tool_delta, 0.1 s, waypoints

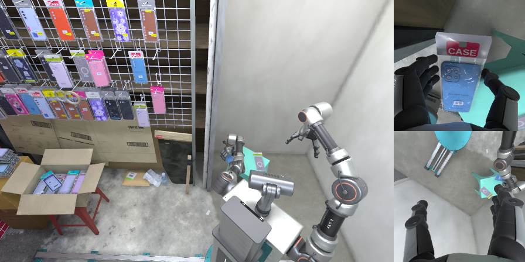R 553 830 772, 0 100 0, -67 0 74, 126, tips 0 -75 145, 23 74 147, 0 74 147, -23 74 147. L 293 1544 1314, -4 100 -2, 89 5 45, 83, tips 0 52 145, 23 -48 147, 0 -48 146, -23 -48 146. Base. Camera 1995, 0 68 73, 100 0 0

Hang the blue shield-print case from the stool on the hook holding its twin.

R500500500 L478503424500500500485t500485500i500510500m500509500r500510500 B500500500
